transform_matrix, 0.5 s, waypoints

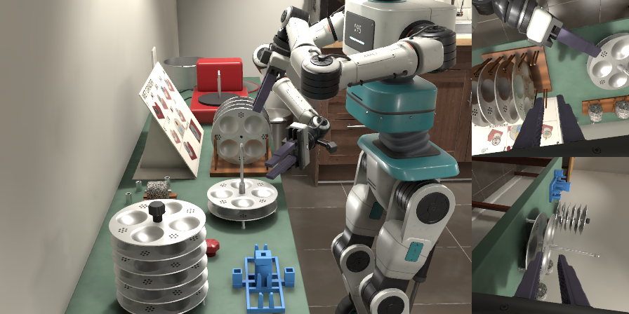R 411 95 881, 72 67 -17, 12 12 98, 27. L 422 -22 1029, 36 -14 -92, 22 97 -6, 24. Base. Camera 752 1470 1495, -16 -91 -38, -98 18 -2
right matrix: -0.678 0.125 0.725 0.411 0.735 0.120 0.667 0.095 -0.003 0.985 -0.173 0.881; gripper: 0.027
left matrix: -0.906 0.221 0.361 0.422 0.183 0.974 -0.135 -0.022 -0.382 -0.057 -0.923 1.029; gripper: 0.024
base: 0.000 0.000 0.000

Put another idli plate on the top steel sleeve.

right matrix: -0.678 0.125 0.724 0.411 0.735 0.120 0.668 0.095 -0.004 0.985 -0.173 0.881
left matrix: -0.845 0.205 0.494 0.430 0.177 0.979 -0.104 -0.103 -0.505 -0.001 -0.863 1.025
